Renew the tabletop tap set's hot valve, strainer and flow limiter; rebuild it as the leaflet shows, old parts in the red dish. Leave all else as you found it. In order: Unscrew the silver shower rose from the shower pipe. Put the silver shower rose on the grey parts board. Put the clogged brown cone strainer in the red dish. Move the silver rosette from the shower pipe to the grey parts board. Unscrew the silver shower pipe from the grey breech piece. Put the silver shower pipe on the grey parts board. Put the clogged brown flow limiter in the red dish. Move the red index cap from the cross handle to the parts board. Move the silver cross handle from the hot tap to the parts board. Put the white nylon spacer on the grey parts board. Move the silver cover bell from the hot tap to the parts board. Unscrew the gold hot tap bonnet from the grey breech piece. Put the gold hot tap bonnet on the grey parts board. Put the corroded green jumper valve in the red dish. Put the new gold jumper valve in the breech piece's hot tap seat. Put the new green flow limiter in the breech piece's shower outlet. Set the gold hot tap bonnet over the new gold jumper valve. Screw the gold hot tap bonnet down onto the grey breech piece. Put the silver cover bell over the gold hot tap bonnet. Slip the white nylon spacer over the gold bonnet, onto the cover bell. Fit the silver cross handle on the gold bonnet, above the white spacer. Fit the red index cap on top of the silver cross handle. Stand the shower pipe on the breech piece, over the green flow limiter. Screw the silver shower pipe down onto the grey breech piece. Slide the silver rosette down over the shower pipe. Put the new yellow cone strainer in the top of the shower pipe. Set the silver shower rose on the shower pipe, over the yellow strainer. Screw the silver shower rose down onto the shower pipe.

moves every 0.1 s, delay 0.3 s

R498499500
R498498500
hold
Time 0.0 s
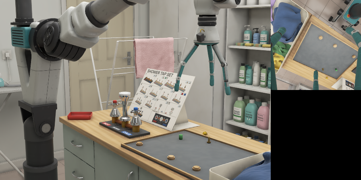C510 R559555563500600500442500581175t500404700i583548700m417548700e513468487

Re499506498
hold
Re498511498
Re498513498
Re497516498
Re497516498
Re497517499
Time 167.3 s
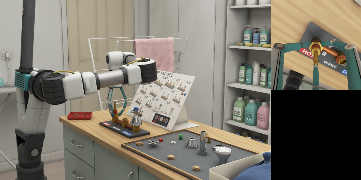C510 R474621740500600500564500423029t500479699i518511699m482510699e510553659

R499499500500422500500
R499499500500421500500
R498499500501421500500
R498499500501421500500
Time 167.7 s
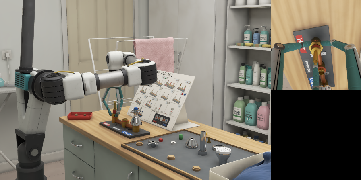C510 R474621740500600500600500497029t500479699i518510699m482510699e510555659

R499499500500423500500
R499499500500431500500e500503501
R498499501500442500500t500512497i485491495m516491495
R498499501500460500500t500504499i495497499m505497499
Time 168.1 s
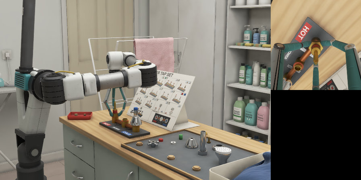C510 R474621740500600500569500573029t500479699i519510699m482510699e510557659

Rt500499500i501500500m499500500
Rt500499500i501500500m499501500
Rt500498500i502501500m499501500
R499499500t500498500i502501500m499501500
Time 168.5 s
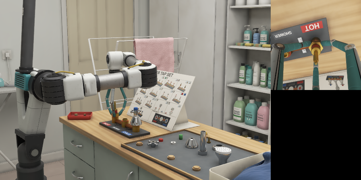C510 R474621740500600500516500599031t500478699i519511699m481511700e510558660

Rt500495500i505503500m495503500
Rt500495500m495503500
hold
R499499500500503500500i502501500
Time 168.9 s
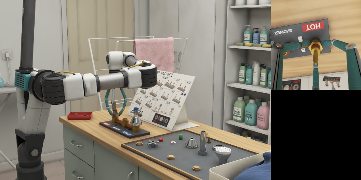C510 R474621740500600500511500599035t500476699i521512699m479512700e510558660

R499499500500521500500
R498499500500543500500
R498499500500562499500
R498499500500573499500
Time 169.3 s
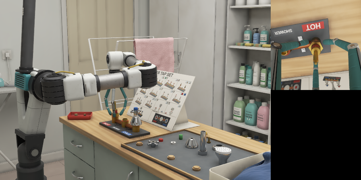C510 R474621740500600500513500599046t500471699i526515700m474514700e510558660

R498499500500578500500e500494498
R499499500500580500500
R499499500500581500500
R499499500500581500500
